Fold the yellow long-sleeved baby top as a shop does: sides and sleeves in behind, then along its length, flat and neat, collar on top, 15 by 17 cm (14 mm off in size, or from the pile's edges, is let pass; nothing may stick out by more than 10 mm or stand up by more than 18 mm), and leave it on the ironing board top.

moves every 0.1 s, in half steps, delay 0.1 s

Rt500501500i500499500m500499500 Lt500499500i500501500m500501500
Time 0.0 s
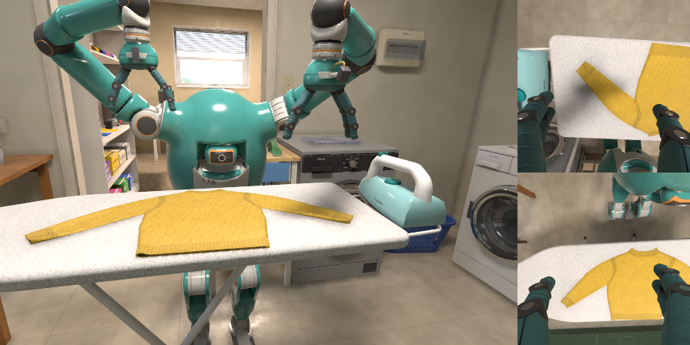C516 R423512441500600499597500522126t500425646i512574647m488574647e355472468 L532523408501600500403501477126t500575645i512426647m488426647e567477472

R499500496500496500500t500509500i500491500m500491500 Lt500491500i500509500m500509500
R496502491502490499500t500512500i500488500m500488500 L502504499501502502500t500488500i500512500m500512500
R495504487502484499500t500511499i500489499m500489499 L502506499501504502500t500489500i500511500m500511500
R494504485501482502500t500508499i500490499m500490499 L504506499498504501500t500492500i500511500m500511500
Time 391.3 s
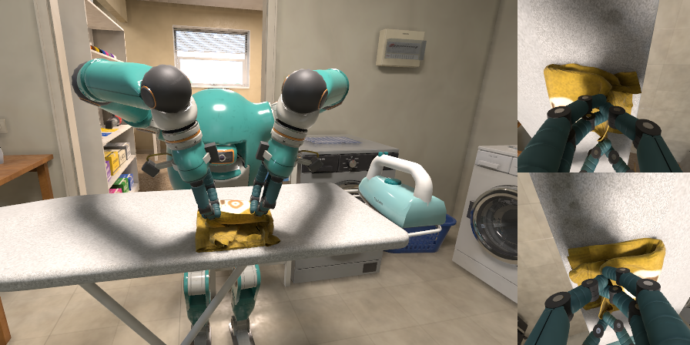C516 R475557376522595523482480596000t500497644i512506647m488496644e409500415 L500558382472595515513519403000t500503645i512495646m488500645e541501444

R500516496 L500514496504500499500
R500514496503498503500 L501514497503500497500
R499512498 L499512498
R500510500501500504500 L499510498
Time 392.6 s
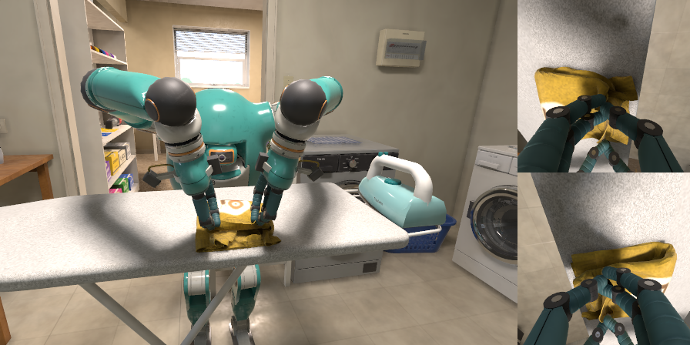C516 R475561375518595525482478596000t500495643i512507646m488500644e413503414 L500562380475595519513522403000t500505644i512493646m488496645e536505441

R502498493t500491502i500507501 L500498494t500509501i500492501m500490501
R500500494t500497500 L502498493t500503500i500497500m500497500
R502500495 L502498493
R502498493t500501500 L500500494t500499500m500501500
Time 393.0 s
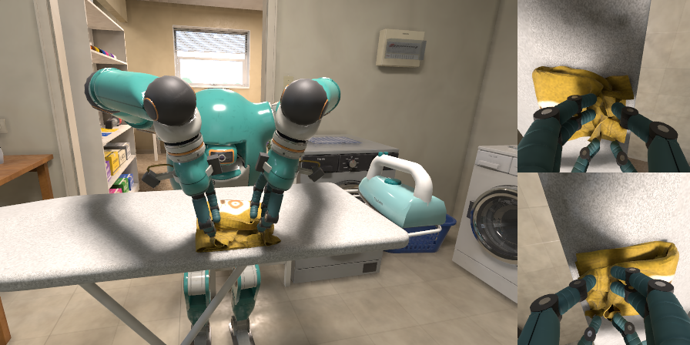C516 R475561373518595525482478596018t500481646i512517647m488516647e415504414 L500562379475595519513522403020t500519645i512483646m488482647e533506441

L500500496
R500498496
R499500498
hold
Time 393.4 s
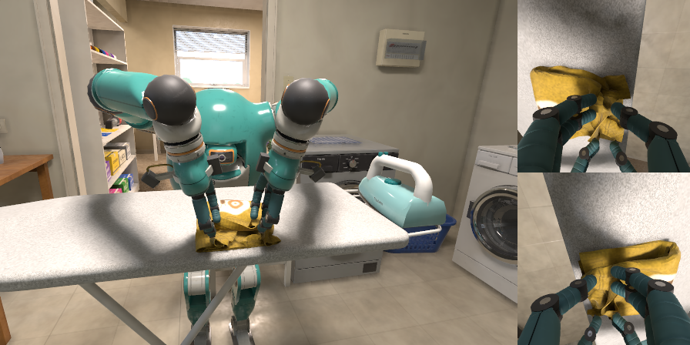C516 R475561372518595526482478596018t500482646i512517647m488517647e417505414 L500561378475595519513522403018t500518645i512483646m488483646e531507440

hold
R501500497499498498500 L500500496496502501500
R502500495496496495500 L502498493494504502500
R502498493494496496500 L503498492494504502500
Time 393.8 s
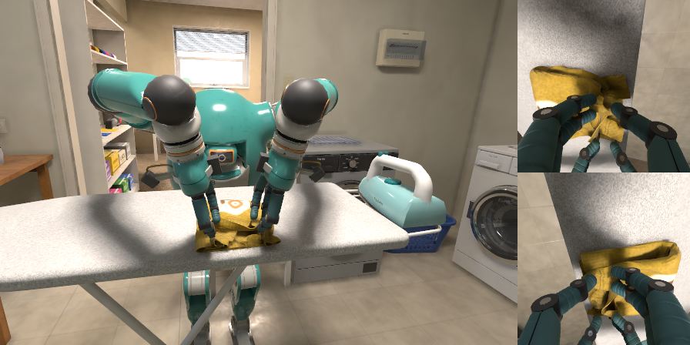C516 R475561372518595525482478596018t500482646i512517647m488517647e417505414 L500561378474595518512522403018t500518645i512483646m488483646e532507440

R499498492494496496500 L503498492494504500500
R499498492494494496500 L504496494494506500500
R498498494495496498500 L502494495494504502500
R497496497495496498500 L503494497493504503500
